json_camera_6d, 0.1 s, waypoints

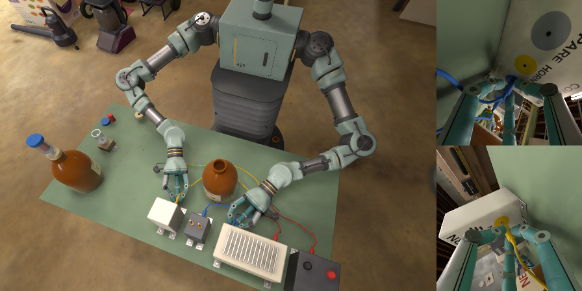R -149 192 819, 9 98 -20, 79 5 61, 9, tips 0 -14 146, 10 6 145, -10 7 146. L 57 266 767, -71 71 -7, 46 38 -80, 20, tips 0 19 146, 15 -9 146, -16 -9 146. Base. Camera 850, -3 -50 -86
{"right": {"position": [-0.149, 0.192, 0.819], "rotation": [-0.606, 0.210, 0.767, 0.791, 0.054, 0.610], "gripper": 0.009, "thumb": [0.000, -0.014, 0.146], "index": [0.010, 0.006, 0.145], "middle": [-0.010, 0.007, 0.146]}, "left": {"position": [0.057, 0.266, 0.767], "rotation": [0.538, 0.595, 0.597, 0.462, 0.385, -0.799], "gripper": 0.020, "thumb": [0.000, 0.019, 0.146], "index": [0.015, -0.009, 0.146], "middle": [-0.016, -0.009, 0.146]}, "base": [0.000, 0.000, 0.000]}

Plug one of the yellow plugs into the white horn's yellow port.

{"right": {"position": [-0.150, 0.196, 0.816], "rotation": [-0.604, 0.206, 0.770, 0.793, 0.061, 0.606], "gripper": 0.001, "thumb": [0.000, 0.001, 0.137], "index": [-0.008, -0.003, 0.134], "middle": [0.007, -0.003, 0.135]}, "left": {"position": [0.078, 0.244, 0.764], "rotation": [0.539, 0.591, 0.600, 0.470, 0.380, -0.796], "gripper": 0.026, "thumb": [0.000, 0.021, 0.147], "index": [0.019, -0.011, 0.147], "middle": [-0.018, -0.011, 0.147]}, "base": [0.000, 0.000, 0.000]}
